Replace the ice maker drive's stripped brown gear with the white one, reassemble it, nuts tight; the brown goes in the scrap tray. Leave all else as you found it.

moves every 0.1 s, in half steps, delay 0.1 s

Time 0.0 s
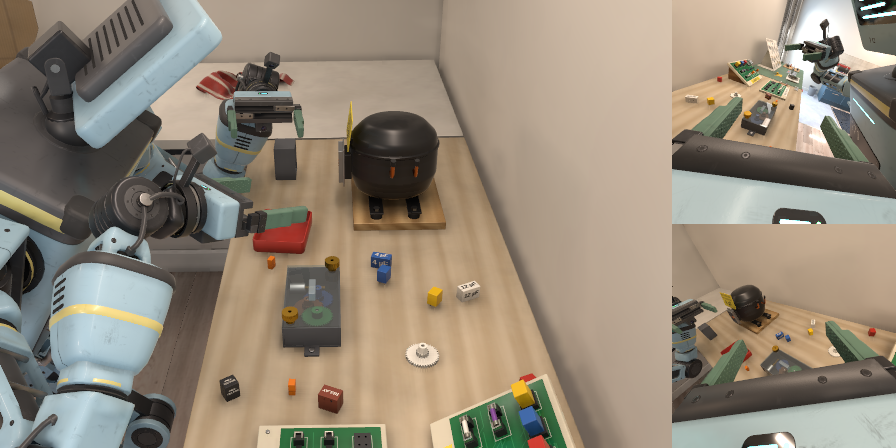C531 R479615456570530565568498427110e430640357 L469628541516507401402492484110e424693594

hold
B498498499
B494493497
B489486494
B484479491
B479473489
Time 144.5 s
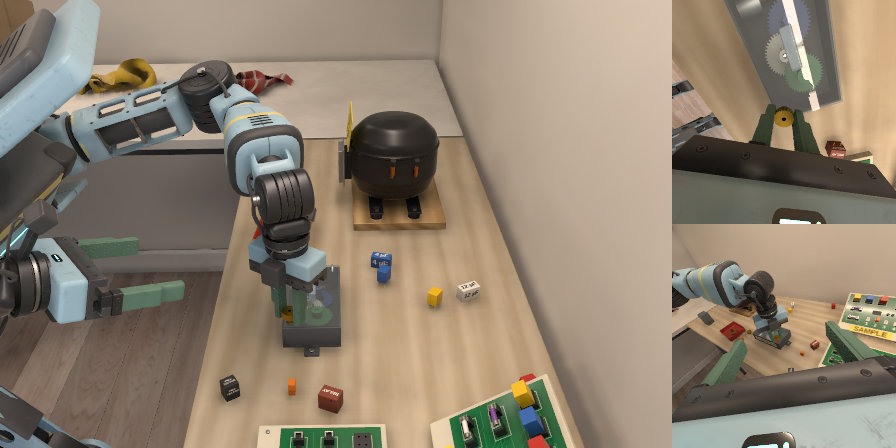C531 R447615417576530558561498421110e388640322 L481671462500600500578500438025e447607530

L502500499497610499500
L502500499498608501500
L502500499498610501500e501506502
L502500499497610499500
L502500499499610498500
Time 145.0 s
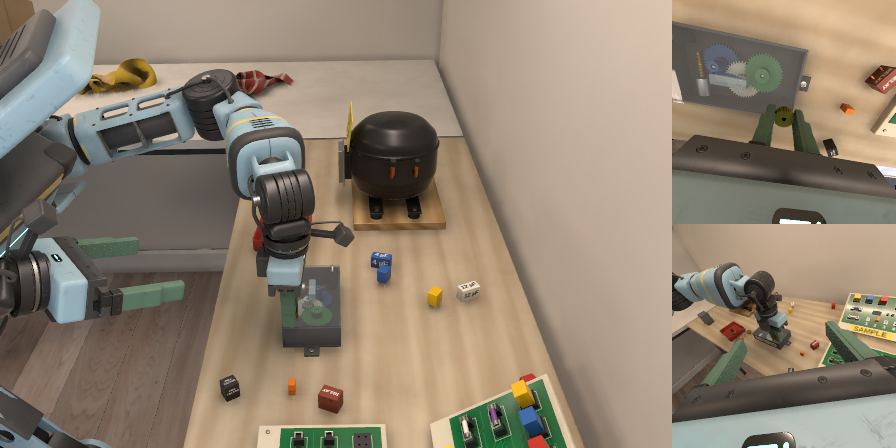C531 R447615417576529558561498421110e388640322 L481671462499600500486500401024e448610531

L502500499499610498500
L502500499497608499500
L502500499498608501500
L502500499498610501500
L502500499498610501500e500502500
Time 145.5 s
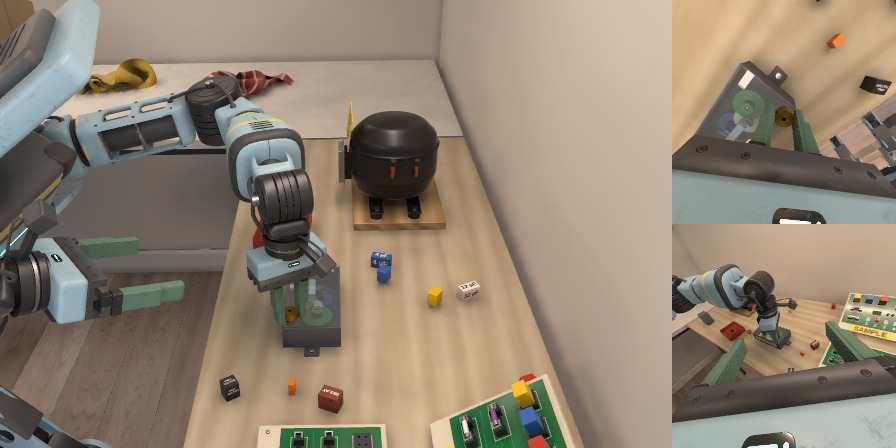C531 R447615417576530558561498421110e388640322 L481671462500600500408500460024e449614531

L502500499497608499500
L502500499499610498500
L503500501499610498500
L502500499500610500500
L502500499498608501500
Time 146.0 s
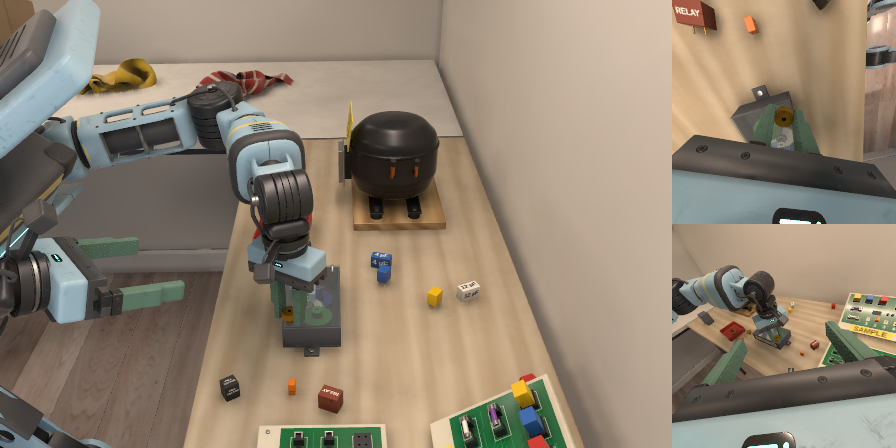C531 R447615417576530558561498421110e388640322 L481671462500600500419500559024e449616532

L502500499498610501500
L502500499499608498500e499500503
L502500499499608498500
L502500499497610499500
L502500499498610501500
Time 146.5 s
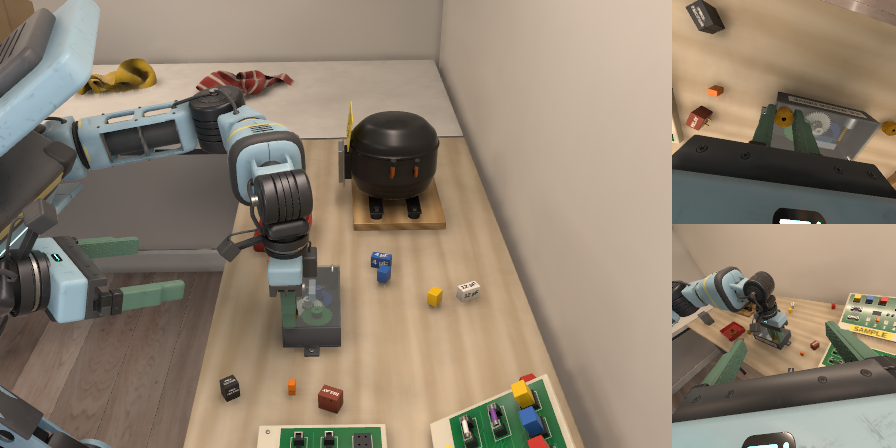C531 R447615417576529558561498421110e388640322 L481671462500600500508500600024e449618532

L502500499500608500500
L502500499499602498500
L502500499499564498500
L502500499500522500500
hold
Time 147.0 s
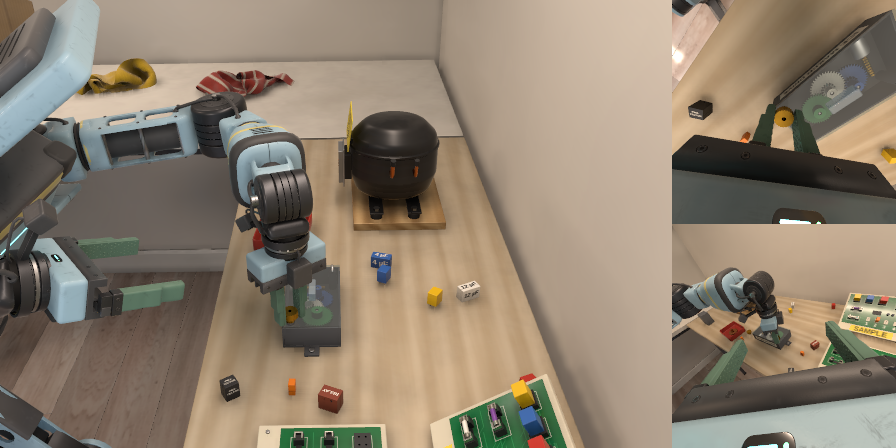C531 R447615417576530558561498421110e388640322 L481671462500600500582500557024e450620532

hold
L502498499500454500510e498488501
L502498499500408500509
L502500499500390500500
L500502500500390500500
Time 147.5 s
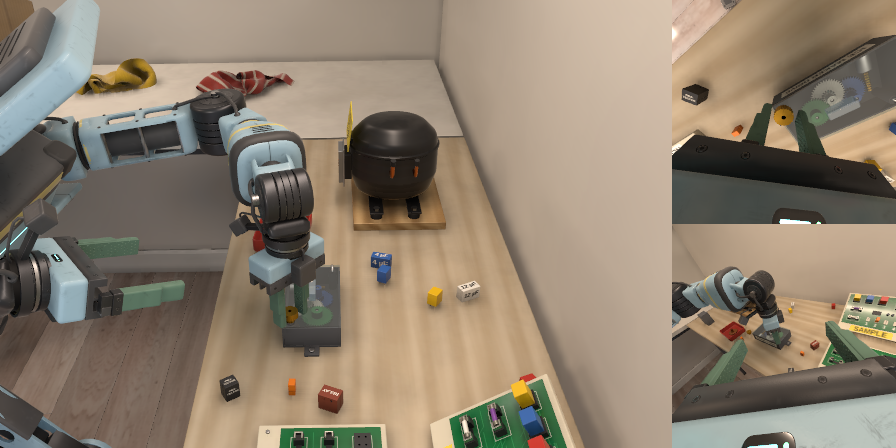C531 R447615417576529558561498421110e388639322 L481670462500600500561500579033e450619532

L500500500500390500500
L500500500500390500500e500488500
L500500500500390500500
L498498501501390502500
L500498500500390500500
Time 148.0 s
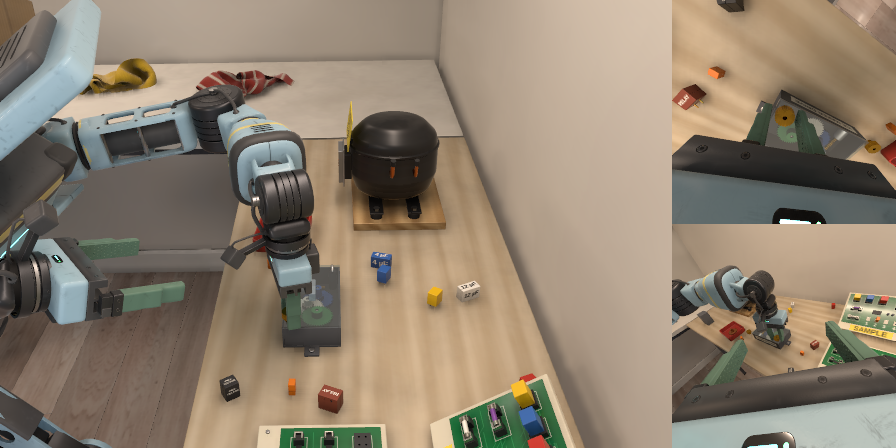C531 R447616417576530558561498421110e389640322 L481671462500600500463500593033e449617532

L500500500500390500500
L500500500500392500500
L500500500501392502500e497486499
L500502500501392502500
L500500500502390499500
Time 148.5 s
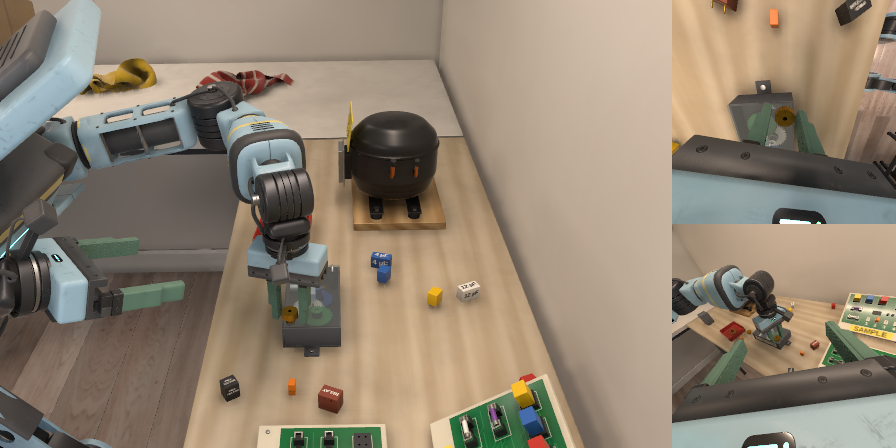C531 R447615417576530558561498421110e388640322 L481671462500600500404500527033e449615532

L500500500502390499500
L500498500500390500500
L500500500500390500500e498486496
L500502500500390500500
L500500500500392500500
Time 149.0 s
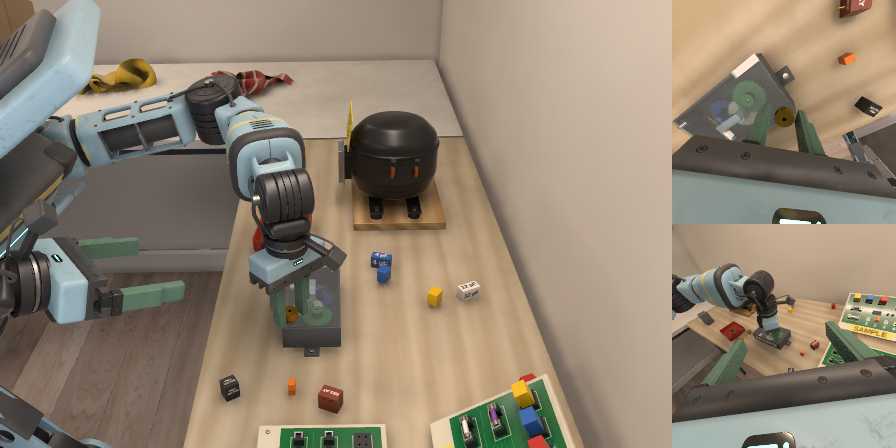C531 R447616417576530558561498421110e388640322 L482671462500600500435500424033e449612531

L500500500501392502500
L500500500501390502500
L500500500502390499500e496484497
L498500501502390499500
L499500498500392500500
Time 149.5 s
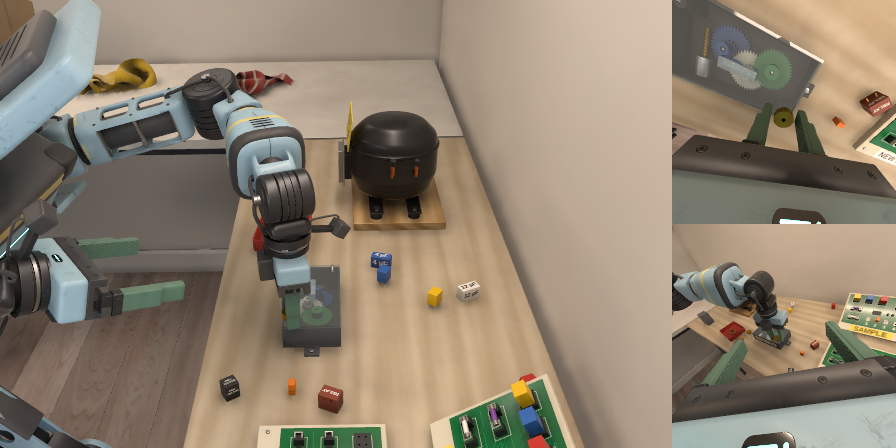C531 R447615417576530558561498421110e388640322 L482671462500600500532500405033e448609531

L500500500501390502500e496482493
L500498500501390502500
L500500500502390499500
L500502500502406499488
L500500500500484500500
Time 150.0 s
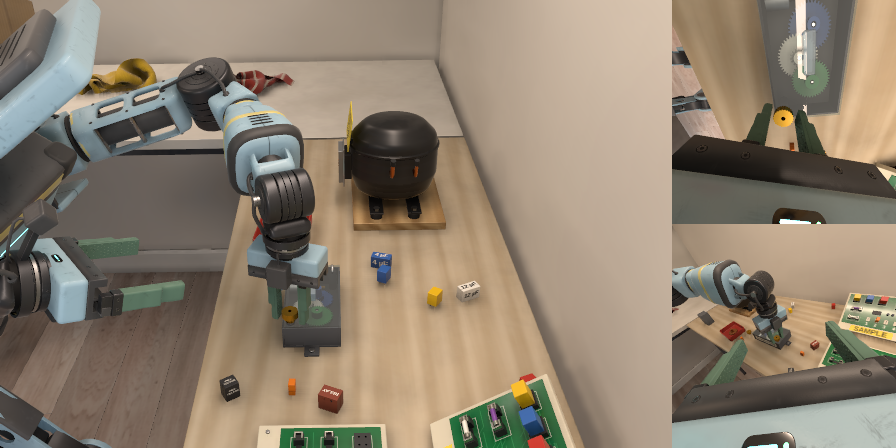C531 R447615417576530558561498421110e388640322 L481671462500600500598500479033e447605530

L500500500498564501500
L503500501498602501500
L503500501500610500500e502510504
L503500501499610498495
L503500501499610498500
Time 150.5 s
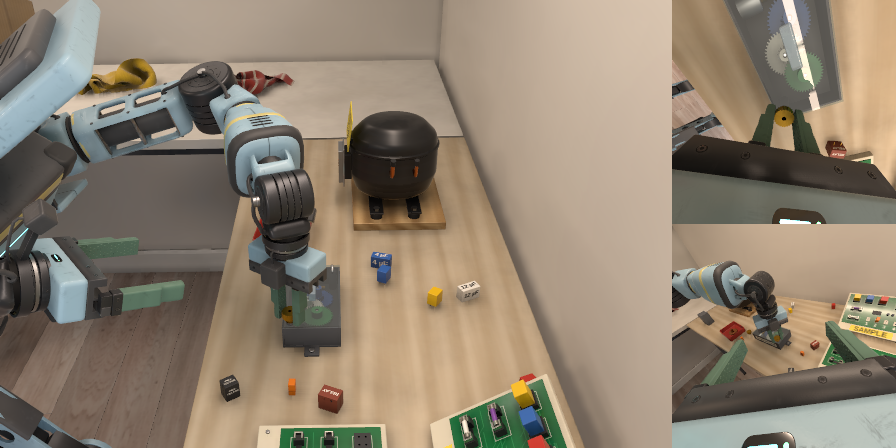C531 R447615417576530558561498421110e388640322 L481671462500600500584500446025e447607530

L503500501497610499500
L503500501497608499500
L503500501499610498500
L502500499499608498500e502506499
L504500498500610500500
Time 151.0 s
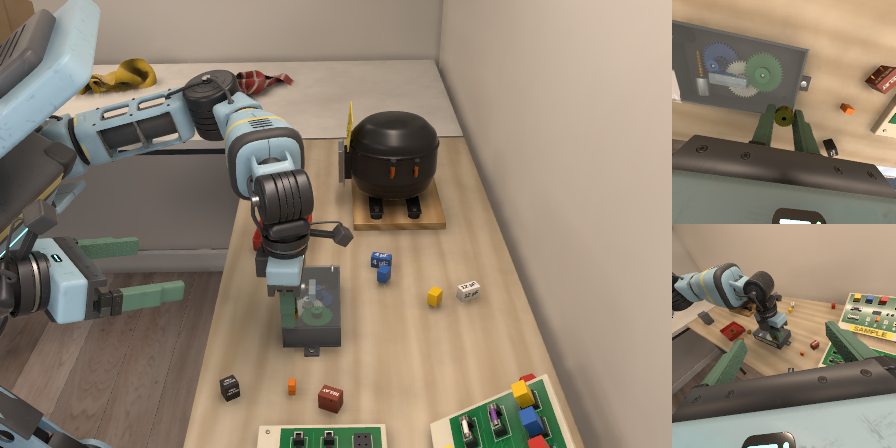C531 R447615417576530558561498421110e388640322 L481671462500600500487500401025e448611531

L504500498498610501500
L504500498497610499500
L502500499497608499500
L502500499497610499500e501504502
L502500499497608499500
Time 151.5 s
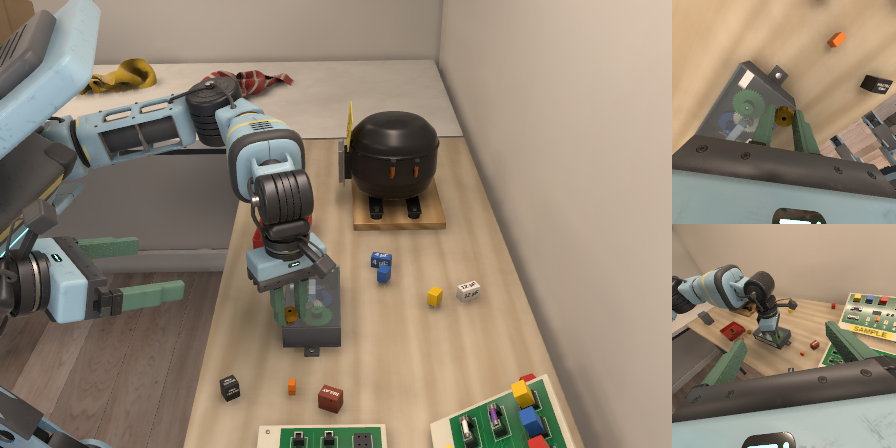C531 R447615417576530558561498421110e388640322 L481671462500600501408500461025e449614531

L502500499498608501500
L502500499500610500500
L502500499500610500500
L502500499498608501500
L502500499498610501500e501502502
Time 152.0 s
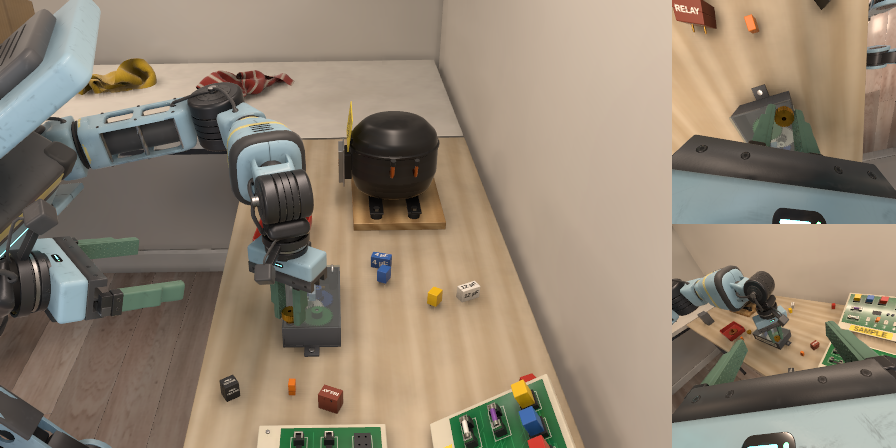C531 R447615417576530558561498421110e388640322 L481671462500600501418500558025e449616532

L502500499497610499500
L502500499499610498500
L502500499499610498500
L502500499498608501500
L502500499498608501500
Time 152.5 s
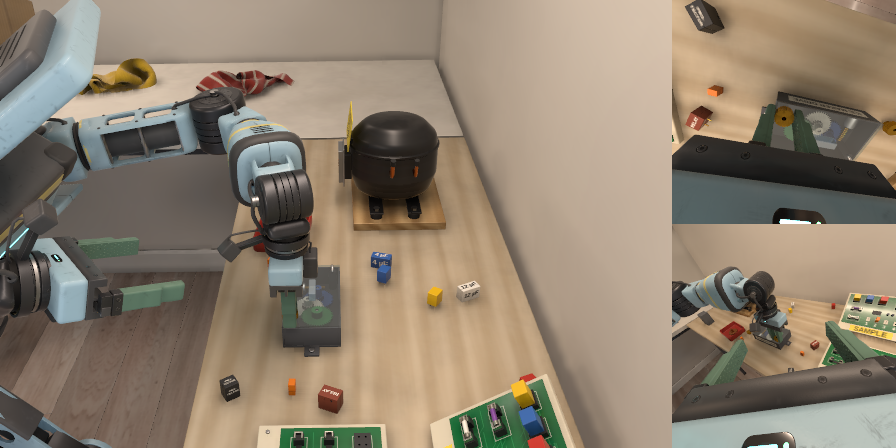C531 R447615417576530558561498421110e388640322 L481671462500600500508500600025e449618532

L502500499497610499500e500500500
L502500499499602498500
L502500499499564498500
L502500499500522500500
hold
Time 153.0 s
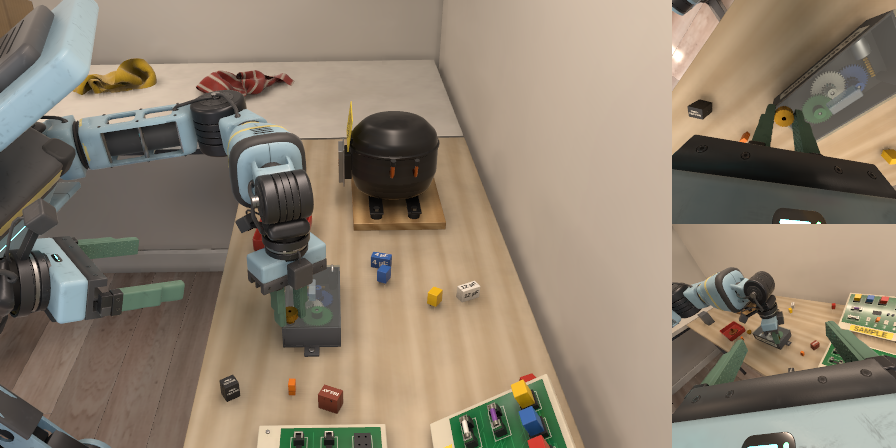C531 R447616417576530558561498421110e388639322 L481671462500600500582500557025e450619532

hold
L503498501500454500510
L501498502500408500508
L501498502500390500500
L500500500500390500500
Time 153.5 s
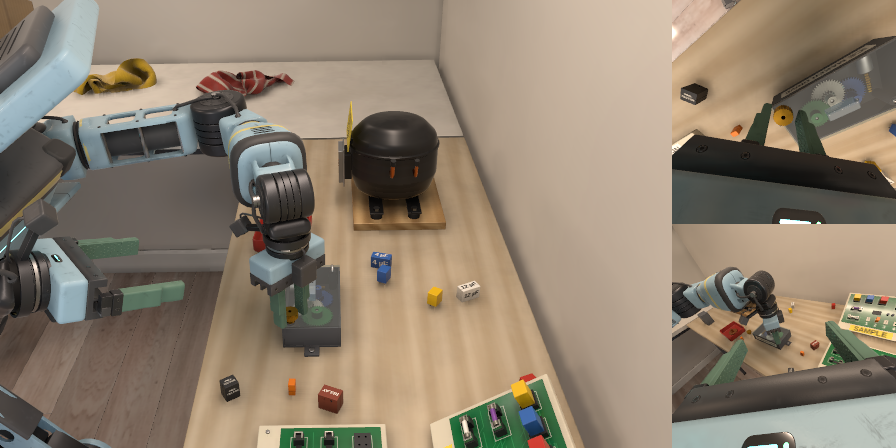C531 R447616417576530558561498421110e388639322 L482671462500600500560500580033e450619532

L500500500500390500500e498490501
L500500500500392500500
L500500500500390500500
L498504501501390502500
L500500500501392502500e501488497
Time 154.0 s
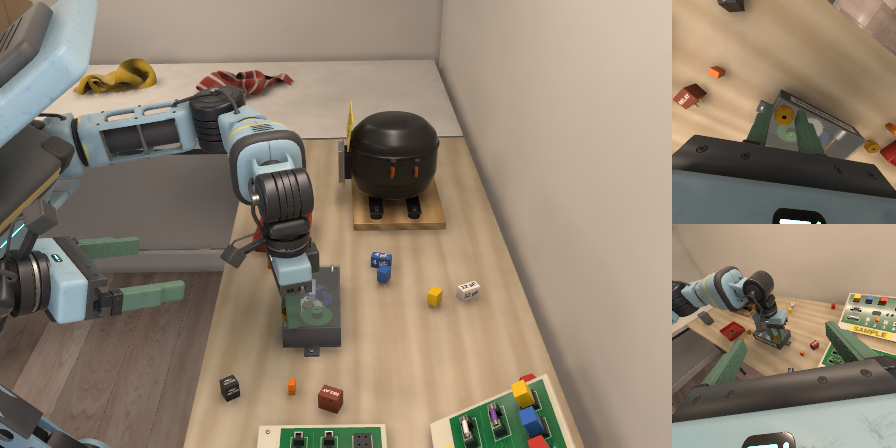C531 R447616417576530558561498421110e387639322 L481671462500600500463500593033e449618532

L500500500503392501500
L500498500502392499500
L500496500500392500500
L498502501500392500500
L500502500500392500500
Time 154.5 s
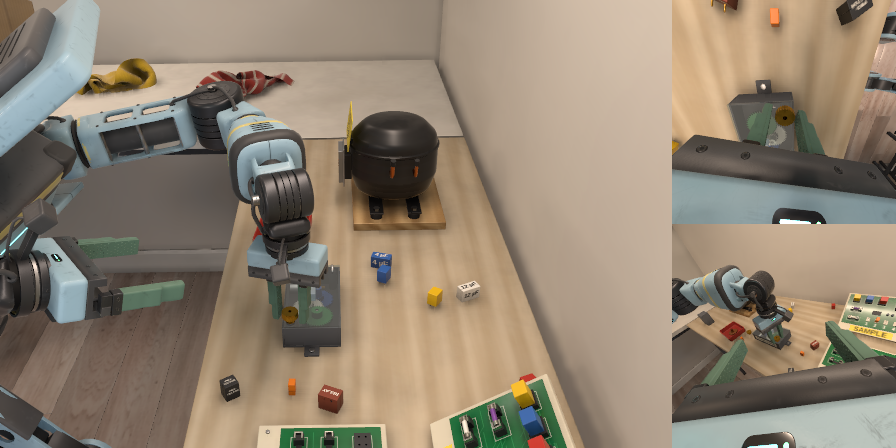C531 R447615417576529558561498421110e388640322 L481671462500600500401500516033e449615532

L500500500500392500500
L500500500500392500500e499488498
L500500500502390499500
L500500500502390499500
L500502500501390502500e498488496
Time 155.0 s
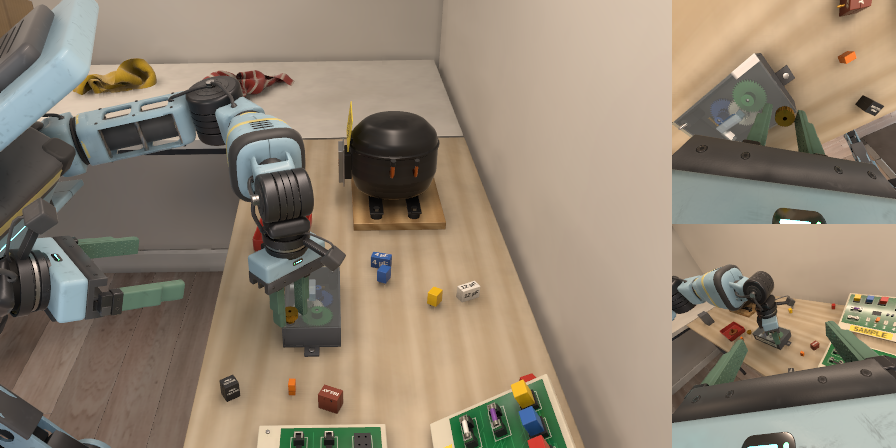C531 R447615417576529558561498421110e387639322 L481671462500600500435500424033e449613532

L500498500500396500500
L500498500500420500500
L500500500500450500500
L500500500500462500500
L500500500500464500500
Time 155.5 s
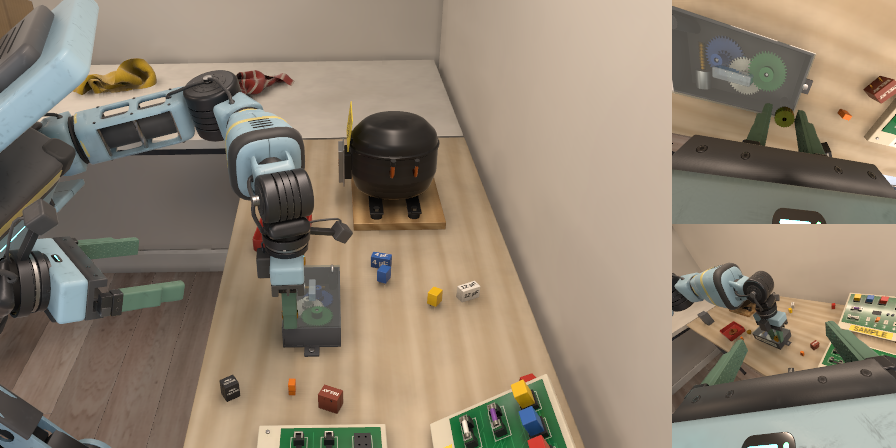C531 R447615417576530558561498421110e388639322 L481671462500600500510500400033e448611531

L500500500500464500500
L500500500500460500500
L500500500501434502500
L500500500501406502500e497484495
L500500500502394499500
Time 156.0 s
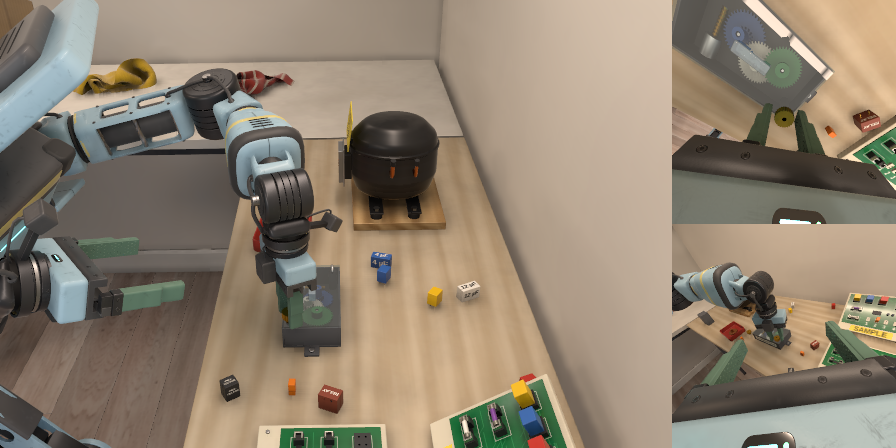C531 R447615417576530558561498421110e388639322 L481671462500600500551500414033e448610531

L499500498502394499500
L499500498500392500500
L500500500500404500487
L501500502500480500500
L500500500500564500500
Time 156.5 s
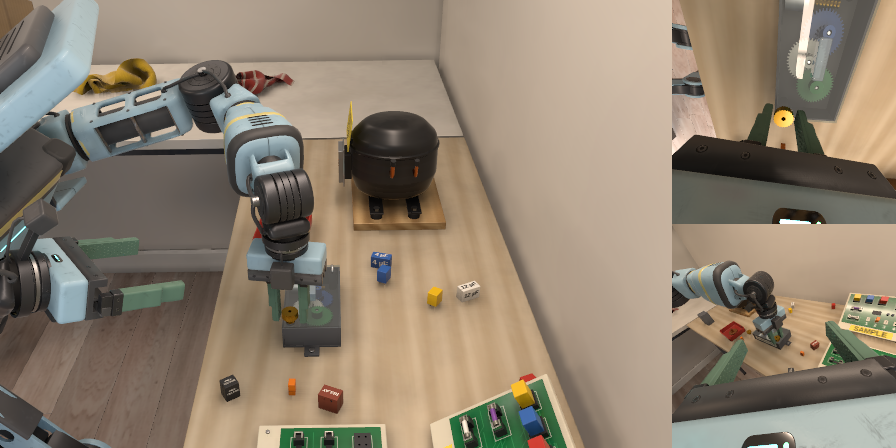C531 R447615417576530558561498421110e388639322 L481671462500600500600500494025e447606530

L502500499500602500500
L500500500498610501493e502510504
L500500500498610501504
L500500500500604500500
L500500500500580500500
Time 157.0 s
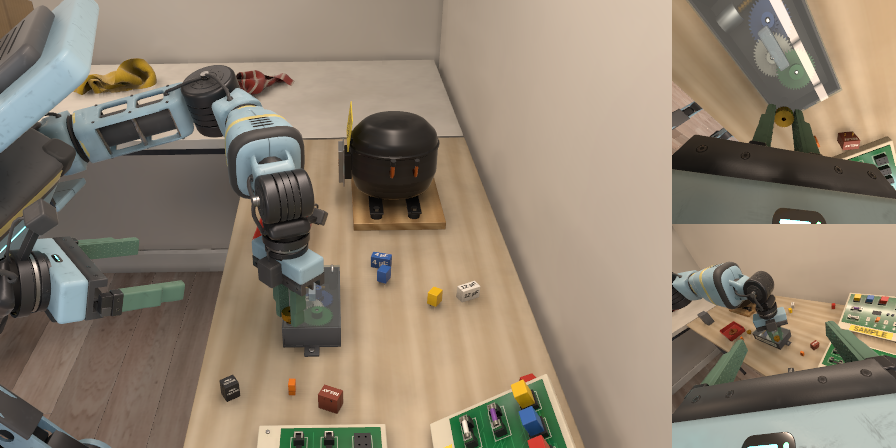C531 R447616417576530558561498421110e388639322 L481671462500600500563500422024e448609531

L500500500500550500500
L500500500500538500500
L500500500500536500500
L500500500498536501500
L500500500498536501500
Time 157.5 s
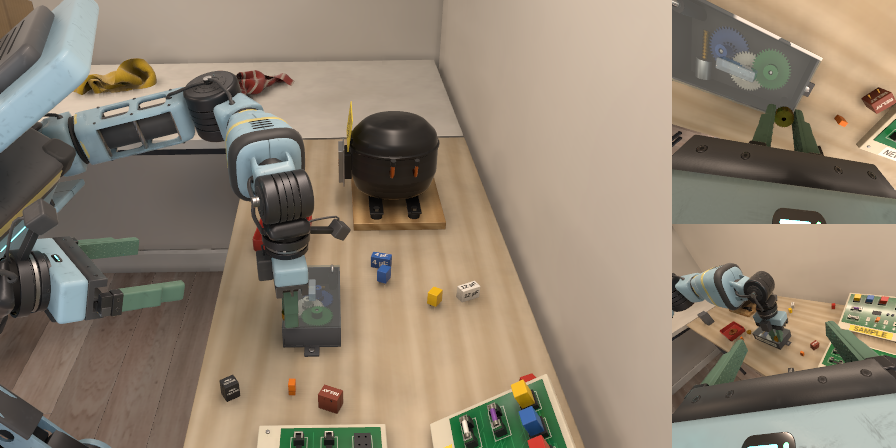C531 R447615417576530558561498421110e388639322 L481671462500600501518501402024e448611531

L501498502499536498500
L501498502499536498500
L501498502500536500500
L500498500500534500500
L501498502498534501500e499498503
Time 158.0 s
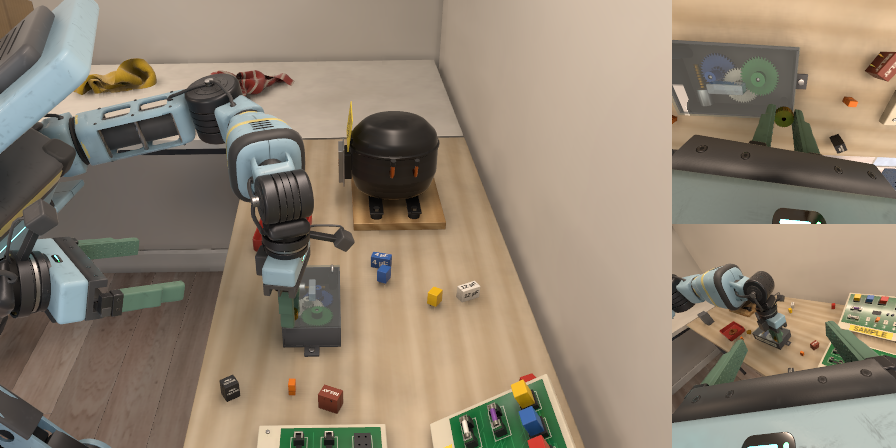C531 R447616417576530558561498421110e388639322 L481671462500600500480500402024e449612531

L501498502498536501500
L501498502500536500500
L501498502499536498500
L501498502499536498500
L501498502500536500500
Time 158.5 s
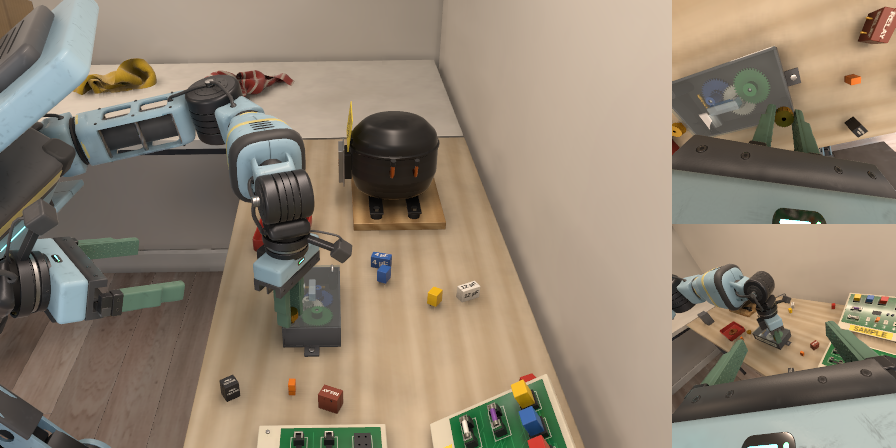C531 R447616417576530558561498421110e388639322 L481671462500600500449500414024e449613531

L501498502500534500500
L501498502500540500500
L501498502500566500500
L501498502500588500500
L501498502498576501500e500502500
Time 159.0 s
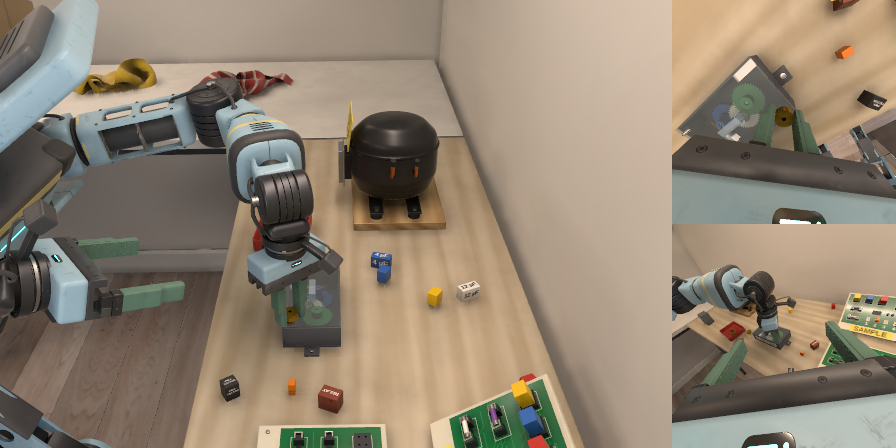C531 R447616417576530558561498421110e388639322 L481671462500600500417500444024e449614532

L501498502498550501500
L501498502500538500500
L501498502500536500500
L501498502500536500500
L501498502500540500500
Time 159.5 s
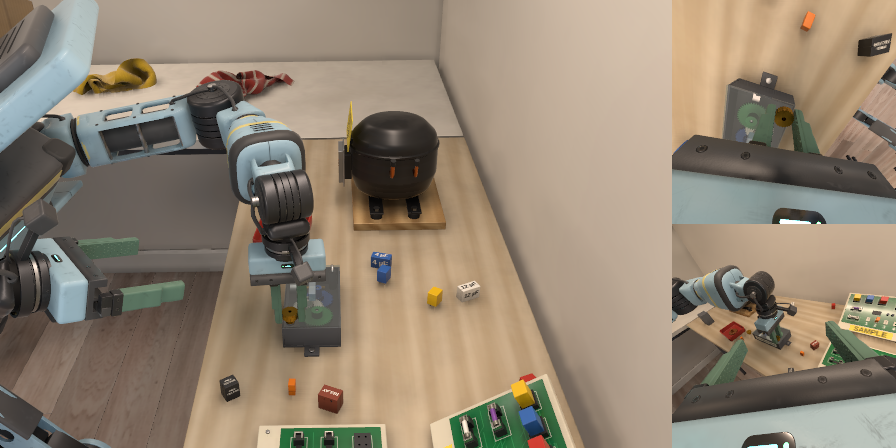C531 R447615417576530558561498421110e388639322 L481671462500600500400500493024e449615532

L501498502500566500500
L501498502498588501500
L500500500500500500500
hold
hold
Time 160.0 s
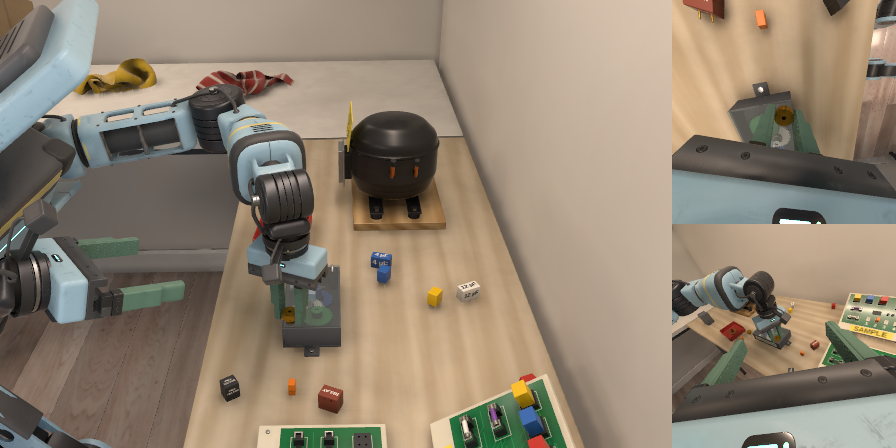C531 R447615417576530558561498421110e388639322 L481671462500600500405500530025e449617532

hold
hold
L500500500500504500500
L500500500500532500500
L500500500500562500500
L500500500500578500500
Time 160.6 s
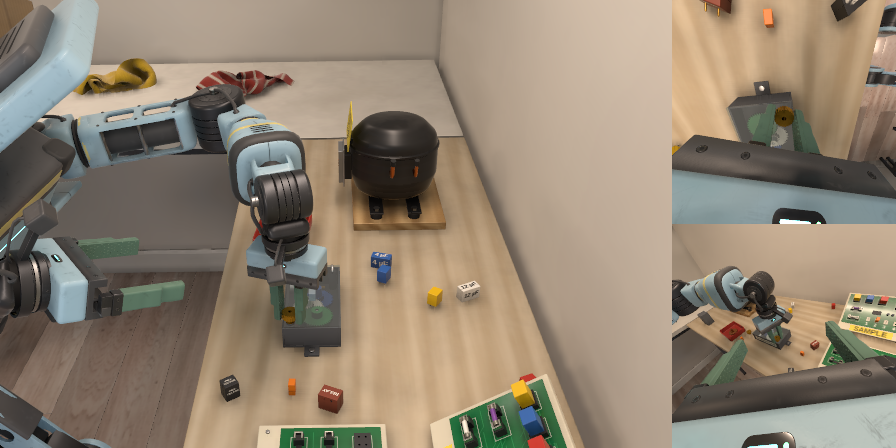C531 R447616417576530558561498421110e388639322 L481671462500600500407500538025e449617532

L500500500498580501500
L500500500498580501500e500496500
L500500500500580500500
L498500501500580500500
L498500501500574500500
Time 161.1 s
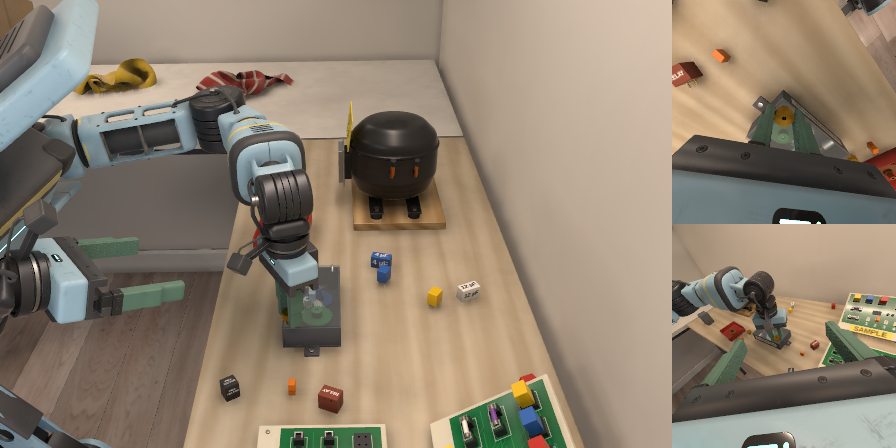C531 R447615417576530558561498421110e388639322 L481671462500600500457500590025e449617532

L500500500500546500500
L500500500501516502500
hold
hold
L500500500500502500518
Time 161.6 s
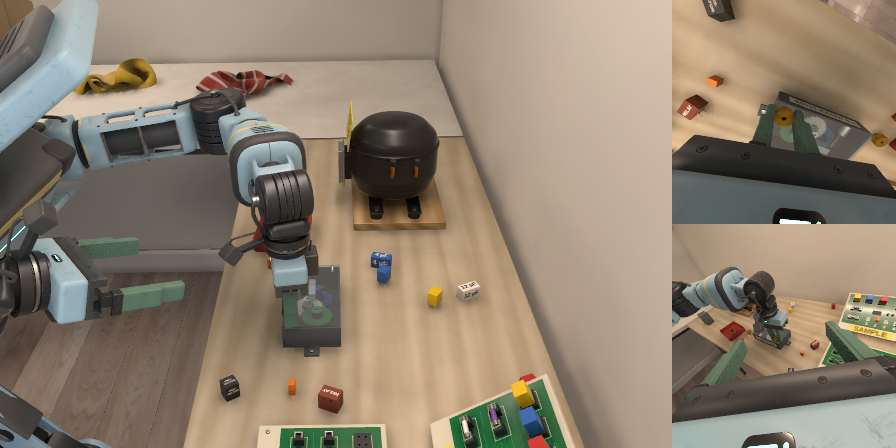C531 R447615417576530558561498421110e388639322 L481671462499600500483500599024e449618532

hold
hold
hold
L501496502500498500500
L500478504500494500500
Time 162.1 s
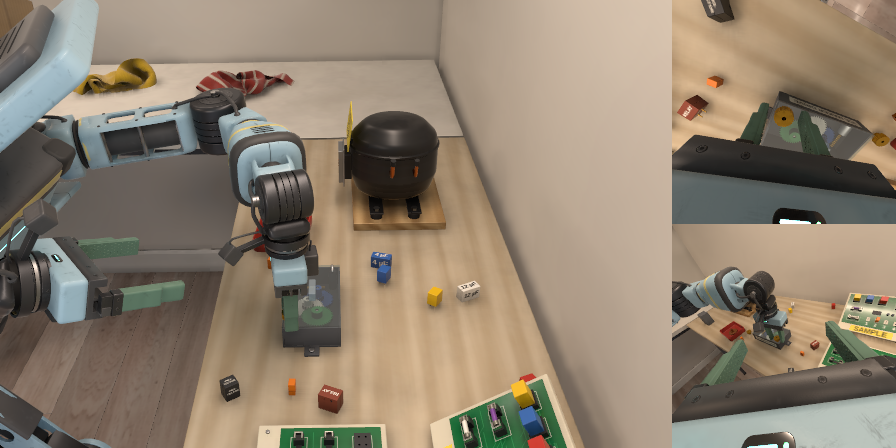C531 R447615417576530558561498421110e388639322 L481671462499600500484500599042e449618532

L499458512500484500500
L499454534502454499500
L502462557502422499500
L502478571500406500500
L501492573500398500500e479488564
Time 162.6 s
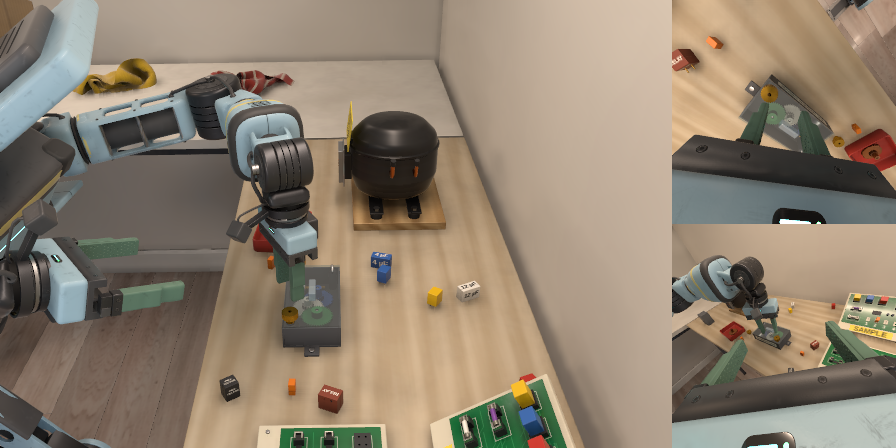C531 R447615417576529558561498421110e387639322 L481661471500600500444500583042e448614538

L501500573500398500500e479492560
L503500572502398499500e476494559
L501500573502398499500e473494558
L501502573500398500500e473496554
L501500573500398500500
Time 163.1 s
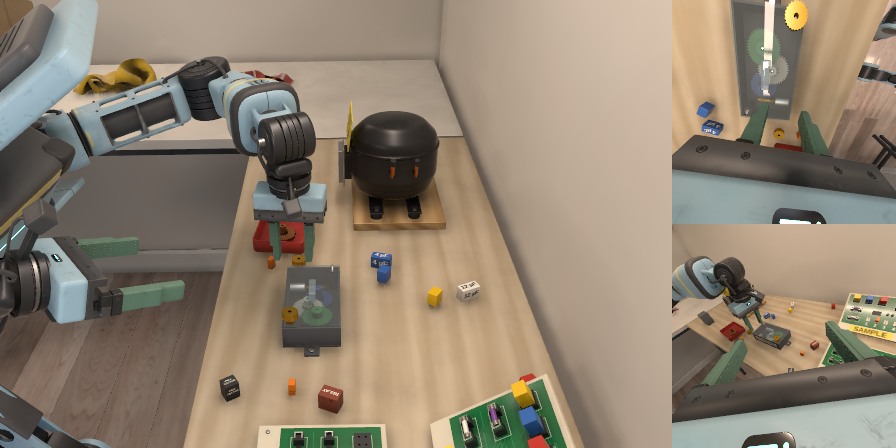C531 R447615417576529558561498421110e387639322 L481661491500600500400500502042e441612555

L501500573500398500500
L503504572500400500500
L503512568500404500500
L502530553500424500500e475506535
L500546536500448500500e483510524
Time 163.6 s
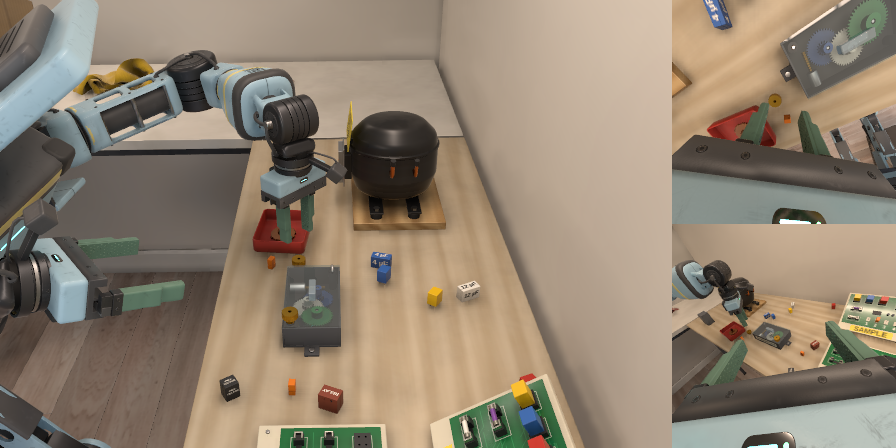C531 R447615417576529558561498421110e387639322 L482663510501600500438500421042e433613569

L501542520500472500500e493516513
L499534507
L500518500
hold
hold
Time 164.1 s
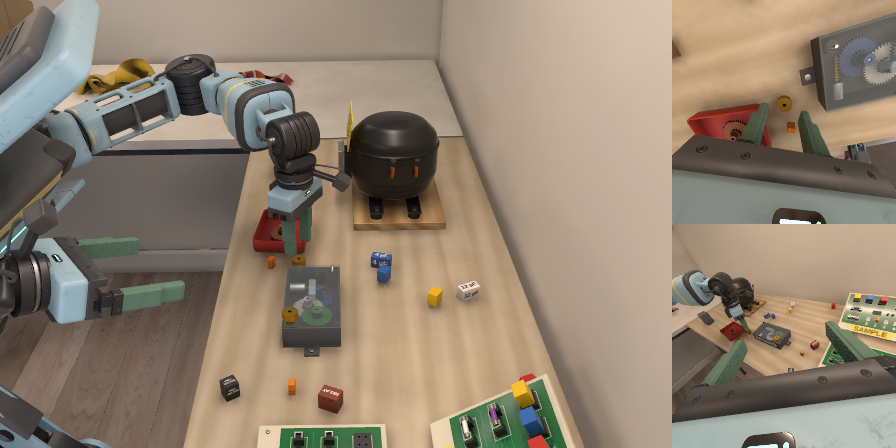C531 R447615417576530558561498421110e388639322 L482672514501600500453500411042e431616572

hold
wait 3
L500514500501482502497
L500530500501464502500
L500538500500456500500
L500538500500454500500
